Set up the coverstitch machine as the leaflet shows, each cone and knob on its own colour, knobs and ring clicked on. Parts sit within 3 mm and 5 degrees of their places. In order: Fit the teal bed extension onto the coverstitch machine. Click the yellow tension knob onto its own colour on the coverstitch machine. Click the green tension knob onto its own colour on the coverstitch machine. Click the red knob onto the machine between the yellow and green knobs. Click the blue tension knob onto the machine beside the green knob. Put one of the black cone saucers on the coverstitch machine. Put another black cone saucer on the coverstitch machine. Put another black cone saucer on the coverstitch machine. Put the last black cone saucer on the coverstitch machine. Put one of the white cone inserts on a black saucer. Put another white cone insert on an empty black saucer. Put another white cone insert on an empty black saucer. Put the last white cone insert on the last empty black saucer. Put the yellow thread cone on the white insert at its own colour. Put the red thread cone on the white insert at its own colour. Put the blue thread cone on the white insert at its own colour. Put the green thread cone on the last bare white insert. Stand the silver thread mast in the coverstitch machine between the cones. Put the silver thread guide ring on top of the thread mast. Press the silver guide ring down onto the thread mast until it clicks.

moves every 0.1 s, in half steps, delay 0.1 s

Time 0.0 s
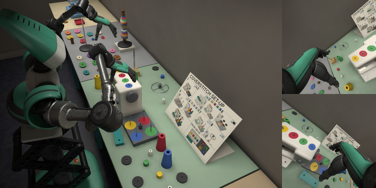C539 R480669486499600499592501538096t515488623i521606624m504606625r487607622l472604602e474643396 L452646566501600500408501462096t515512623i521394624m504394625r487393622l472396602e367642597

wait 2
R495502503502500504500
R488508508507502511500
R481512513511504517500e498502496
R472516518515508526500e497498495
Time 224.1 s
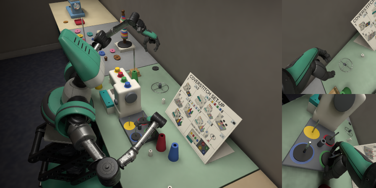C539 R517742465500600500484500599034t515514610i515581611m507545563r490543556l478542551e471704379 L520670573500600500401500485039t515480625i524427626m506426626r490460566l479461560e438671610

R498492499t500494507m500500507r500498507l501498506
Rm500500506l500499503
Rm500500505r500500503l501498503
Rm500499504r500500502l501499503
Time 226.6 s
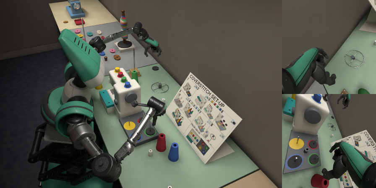C539 R523711460500600500521500598043t515507619i515586619m507543574r490540566l479539560e471695377 L525698600500600500400500495042t515492619i515414619m506456575r490460566l479461560e427685617

R518450481500538500500 L514578580501510498500r500499500
R520450483500538500500 L514578580500510500500
R520450483500538500500 L514576577500508500500
R520452483500540500500 L514576577501508498500
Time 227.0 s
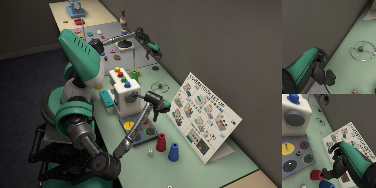C539 R527701456500600500547500588043t515507619i515586619m507543574r490540566l479539560e470692377 L529714616499600500400499502043t515493618i515414619m506456575r490460566l479461560e424690618

R518452481500540500500e503474505 L513572574501508498500
R518452481498540499500 L511566567500508500500
R518452481498540499500 L510556556500506500500
R518456481500540500500 L507546545501504498500
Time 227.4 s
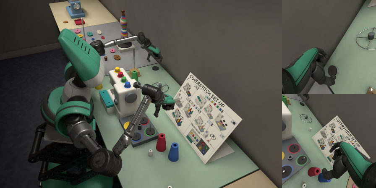C539 R531691453500600500570500572043t515507619i515586619m507543574r490540566l479539560e471688378 L531728631499600500400499508043t515493618i515414619m506456575r490460566l479461560e426692618

R518454481501538498500 L507534535501504498500
R518454481501538498500 L503522524
R518452481500540500500 L501510511
R518454481499540502500
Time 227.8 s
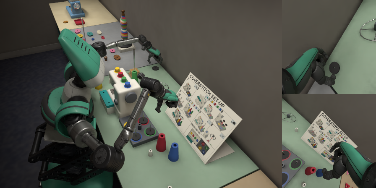C539 R534683450500600501585499553043t515507619i515586619m507543574r490540566l479539560e473684381 L533735637500600500400500510043t515493618i515414619m506456575r490460566l479461560e429694617

R517456483498536499500
R516462484498532499500
R514466486500530500500
R512472489500524500500
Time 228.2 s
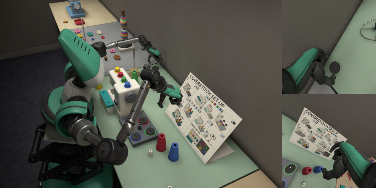C539 R538673446500600500596500527043t515507619i515586619m507543574r490540566l479539560e476679385 L533735637500600500400500510043t515493618i515414619m506456575r490460566l479461560e429694617

R509478492498518499500
R505486494498512499500
hold
hold
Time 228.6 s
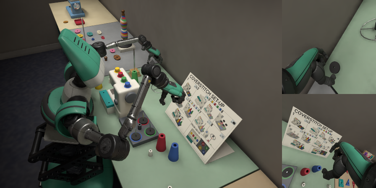C539 R540669444500600500599500515043t515507619i515586619m507543574r490540566l479539560e478676387 L533735637500600500400500510043t515493618i515414619m506456575r490460566l479461560e429694617

R498500499500500500500
hold
L500502500
L503520503e503498500
Re496492499 L506540508
L506550508
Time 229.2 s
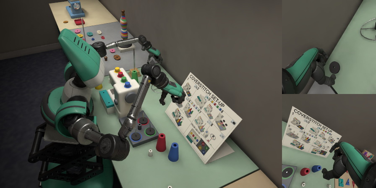C539 R540670444500600500599500515043t515507619i515586619m507543574r490540566l479539560e478676387 L533735637500600500400500510043t515493618i515414619m506456575r490460566l479461560e429694617

L505550507
L502540504
L500528503
L499514502
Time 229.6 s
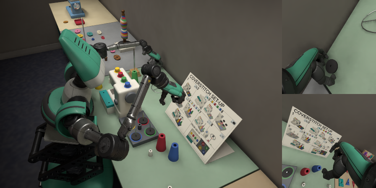C539 R540670444500600500599500515043t515507619i515586619m507543574r490540566l479539560e478675387 L534746639500600500400500510043t515493618i515414619m506456575r490460566l479461560e431697617

hold
hold
hold
L500508500t500495493i500505492
L500512500
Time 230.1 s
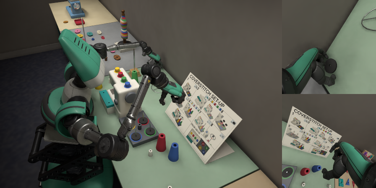C539 R540670444500600500599500515043t515507619i515586619m507543574r490540566l479539560e477675387 L534747639501600500400501510043t515493618i515414619m506456575r490460566l479461560e430697617

L500514500t500495492i500505492
L500510500t501495494i501504495
L498508499t501495495i501505496
L498508499t501496497i501505498
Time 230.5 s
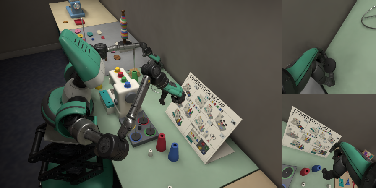C539 R540670444500600500599500515043t515507619i515586619m507543574r490540566l479539560e477675387 L534750639500600500400500510034t515487610i515419610m506456575r490460566l479461560e431698617

Lt500498500i500503500m500500499
Lt500494500i501507500m500500497r500500497l500499498
Lt500490499i501511499l501500497
L499504502t500488498i501512498m500500497r500500497l501499497
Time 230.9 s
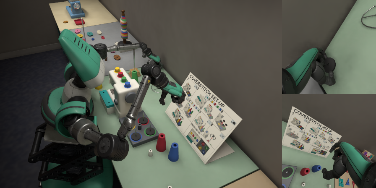C539 R540669444500600500599500515043t515507619i515586619m507543574r490540566l479539560e477675387 L534750639501600500400500510030t516484608i516421608m506456574r490460566l479461559e431698617

Li502512497m500500497r500500497l501499497
Lm500500497r500500497
Lm500500497r500500497l500500498
Lm500500497r500500497l500500498
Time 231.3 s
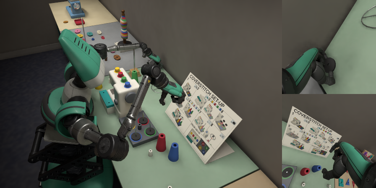C539 R540670444500600500599500515043t515507619i515586619m507543574r490540566l479539560e477675387 L534750639501600500400501510029t516484608i516422608m506456570r490460562l479460556e431698617

hold
Lm500500497r500499497l500499498
hold
Lm500500497l500499498
Lm500499498r500499498
hold
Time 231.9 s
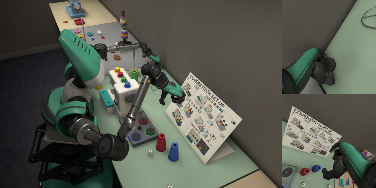C539 R540670444500600500599500515043t515507619i515586619m507543574r490540566l479539560e477675387 L534750639501600500400501510029t516484608i516422608m506456565r490459558l479459552e431698617

hold
L497482500m500499499r499498499l500499499
L497460497
L499436486
L499428467500498500500
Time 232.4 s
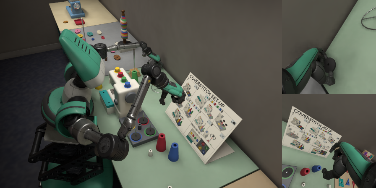C539 R540670444500600500599500515043t515507619i515586619m507543574r490540566l479539560e478675387 L534748639500600500400500510030t515484608i516422608m506455563r490457556l478458551e430697617

L499426442500496500500
L499434421500496500500e481478505
L498444407500494500500
L498452397499494502500
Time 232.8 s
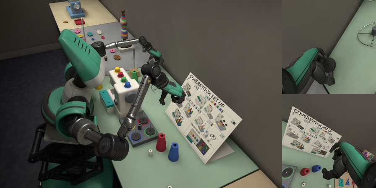C539 R540670444500600500599500515043t515507619i515586619m507543574r490540566l479539560e477675387 L534733629500600500400500508030t515484608i516422608m506454562r490457555l478458550e427694618

L496462392499494502500
L499466389500494500500
L499472389500492500500
L499474389500492500500e524486494
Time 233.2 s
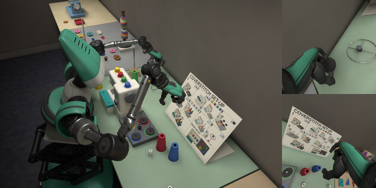C539 R540670444500600500599500515043t515507619i515586619m507543574r490540566l479539560e477675387 L533725607500600500400500503030t515484608i516422608m506454562r490457555l478458550e426692618

L499474389499492502500e528482492
L499474389499492502500e532482490
L499478389500492500500e540484487
L499478389500492500500e547480482
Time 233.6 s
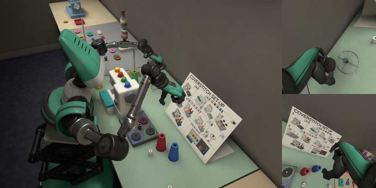C539 R540670444500600500599500515043t515507619i515586619m507543574r490540566l479539560e478675387 L533720585500600500400500497030t515484608i516422608m506454562r490457555l478458550e431689616

L497480388500492500500
L497478388498492499500
L496480387497492500500
L497478388499492502500
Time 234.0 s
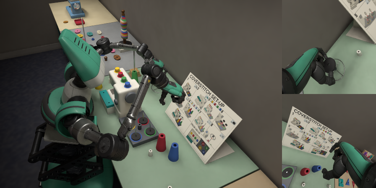C539 R540669444500600500599500515043t515507619i515586619m507543574r490540566l479539560e477675387 L532716562500600501400500492030t515484608i516422608m506454562r490457555l478458550e441685612

L496478387500492500500e567470452
L496478387500492500500e564464446
L495478388500492500500e563462438
L493478387500492500500
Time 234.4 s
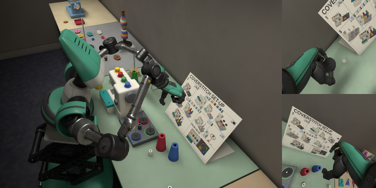C539 R540670444500600500599500515043t515507619i515586619m507543574r490540566l479539560e478675387 L532712539500600500401500486030t515484608i516422608m506454562r490457555l478458550e455679603

L490480387500492500500
L487480388498492499500
L483480389498494499500e548472418
L479482391500494500500e539468413
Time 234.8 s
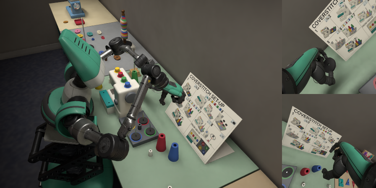C539 R540670444500600500599500515043t515507619i515586619m507543574r490540566l479539560e478675387 L530707516500600500402500480030t515484608i516422608m506454562r490457555l478458550e467673588

L475480390500494500500e535470409
L471480392500494500500e529474407
L468478392500494500500e520472405
L464480394500494500500
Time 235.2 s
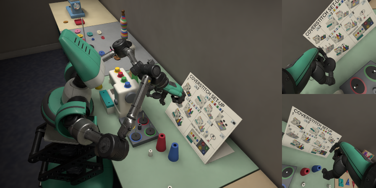C539 R540670444500600500599500515043t515507619i515586619m507543574r490540566l479539560e478675387 L526704497500600500403500476030t515484608i516422608m506454562r490457555l478458550e474667570

L463480395498494499500
L461480397e496472405
L462478405e478452411
L461478415e469448419
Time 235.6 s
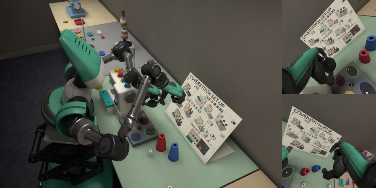C539 R540670444500600500599500515043t515507619i515586619m507543574r490540566l479539560e478676387 L518700473500600500404500472030t515484608i516422608m506454562r490457555l478458550e476662550

L466482432e467456433
L473486446e470466446
L485492469e482482469
Le493494489
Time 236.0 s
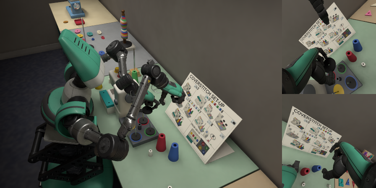C539 R540670444500600500599500515043t515507619i515586619m507543574r490540566l479539560e478675387 L511697458500600500404500472030t515484608i516422608m506454562r490457555l478458550e470653535

hold
hold
L500498500
B499499503
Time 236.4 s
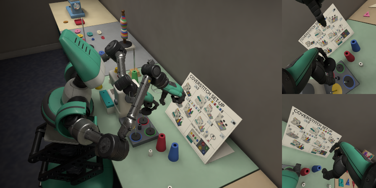C539 R540670444500600500599500515043t515507619i515586619m507543574r490540566l479539560e478676387 L510696457500600500404500472030t515484608i516422608m506454562r490457555l478458550e469652534

B496494510
B491488522
B486481534
B481475546
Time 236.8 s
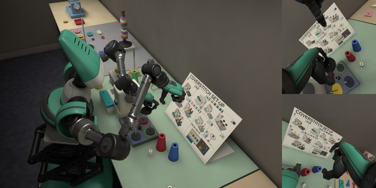C539 R540670446500600500598500518043t515507619i515586619m507543574r490540566l479539560e479676387 L510696458500600500405500469030t515484608i516422608m506454562r490457555l478458550e466652534

B478469556
B475464565
B472460572
B470456578
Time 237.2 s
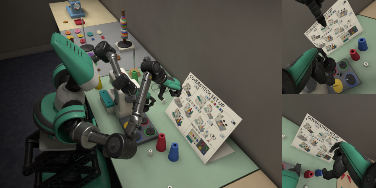C539 R538669455500600500595500532043t515507619i515586619m507543574r490540566l479539560e487675388 L507696462500600500410500455030t515484608i516422608m506454562r490457555l478458550e452652531

R498498499 B469454582
B468453584
B468453584
B469454582
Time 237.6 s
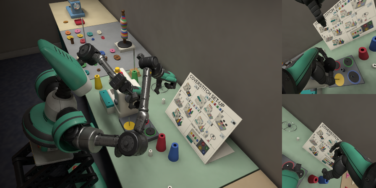C539 R533669469500600500585500553043t515507619i515586619m507543574r490540566l479539560e498675392 L501696468500600500423500436030t515484608i516422608m506454562r490457555l478458550e432652523

B471456578
B472460573
B474463566
B477468558
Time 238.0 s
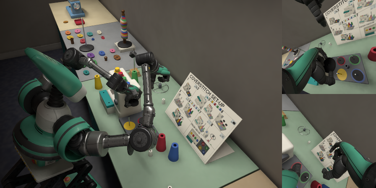C539 R526669479500600500573500568043t515507619i515586619m507543574r490540566l479539560e508675398 L495696473500600500437500422030t515484608i516422608m506454562r490457555l478458550e414652512

B481474548
B486480537
B490487525
B495493513
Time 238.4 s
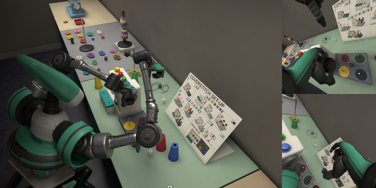C539 R518669487500600500560500580043t515507619i515586619m507543574r490540566l479539560e513675403 L489696475500600500451500413030t515484608i516422608m506454562r490457555l478458550e405652502

hold
hold
hold
Lt501489498
